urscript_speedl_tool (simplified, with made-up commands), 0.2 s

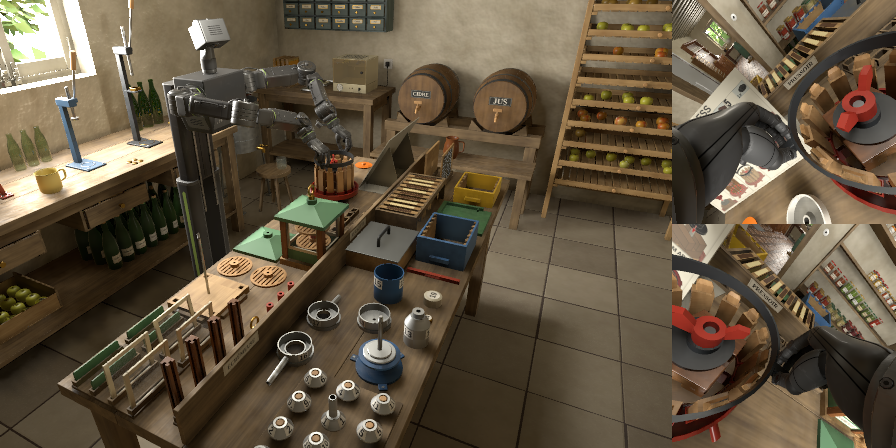R -66 714 1863, 2 100 -2, 88 -3 -48, 6, tips 12 30 104, 20 48 105, 5 49 105, -9 36 47, -18 35 43. L 24 714 2043, 2 100 -1, -90 2 43, 6, tips 13 -31 104, 21 -49 105, 7 -50 104, -9 -36 47, -18 -35 43. Base. Camera 907, -1 47 88, 100 2 0

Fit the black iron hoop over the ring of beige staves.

right: speedl(in_tool([-0.001, -0.001, 0.029, 0.00, 0.00, 0.00]), a=5)
right: rq_move(255)
right: set_thumb([0.000, 0.000, 0.000])
right: set_index([0.000, 0.000, 0.000])
right: set_middle([0.000, 0.000, 0.000])
right: set_ring([0.000, 0.000, 0.000])
right: set_little([0.000, 0.000, 0.000])
left: speedl(in_tool([0.000, 0.005, 0.034, 0.00, 0.00, 0.00]), a=5)
left: rq_move(255)
left: set_thumb([0.000, 0.000, 0.000])
left: set_index([0.000, 0.000, 0.000])
left: set_middle([0.000, 0.000, 0.000])
left: set_ring([0.000, 0.000, 0.000])
left: set_little([0.000, 0.000, 0.000])
set_base([0.000, 0.000, 0.00])
